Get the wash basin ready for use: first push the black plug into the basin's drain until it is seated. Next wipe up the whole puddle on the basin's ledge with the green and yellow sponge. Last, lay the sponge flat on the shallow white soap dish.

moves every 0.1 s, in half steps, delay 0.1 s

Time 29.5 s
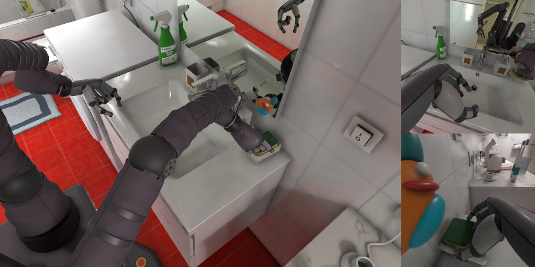C550 R557692399555577533551500414046t515499640i515584641m507535580r491532570l478532562e474617328 L426662411564571471459500409019t515483639i515434641m507465579r491468570l477468563e396570335

hold
R500496497
R500496497
R500494497
hold
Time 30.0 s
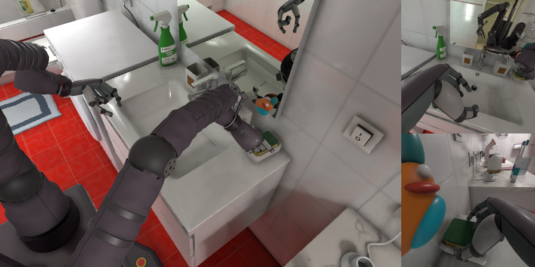C550 R557691399555577533551500414046t515499640i515584641m507535580r491532570l478532562e474616328 L426662411564571471459500409019t515483639i515434641m507465579r491468570l477468563e396570335

R499492498
R495484494
R489466489
R480452478e481456482
R473444465e476440473
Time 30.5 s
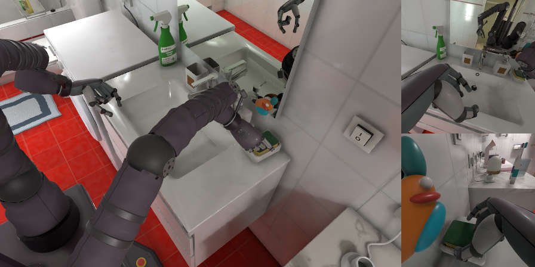C550 R556688398555576533551500414046t515499640i515584641m507535580r491532570l478532562e473615327 L426662411564571471459500409019t515483639i515434641m507465579r491468570l477468563e396570335

R470450452500498500500e475430461
R471462439500492500500e479424450
R469474425500488500500e478418436
R466478405500486500500e477412422
R461476391500484500500e474410408
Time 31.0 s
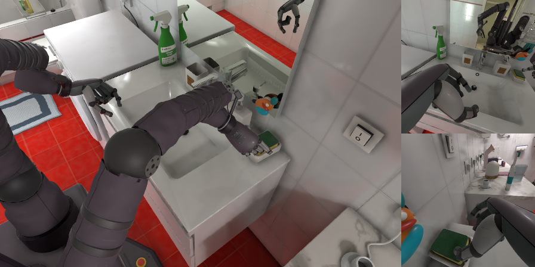C550 R550679387554576536555500417046t515499640i515584641m507535580r491532570l478532562e468599318 L426662411564571471459500409019t515483639i515434641m507465579r491468570l477468563e396570336

R457476379498484501500e474412398
R454476376498482501500e475420390
R455476373498482501500e476428384
R455478373500484503500
R453478374500484503500
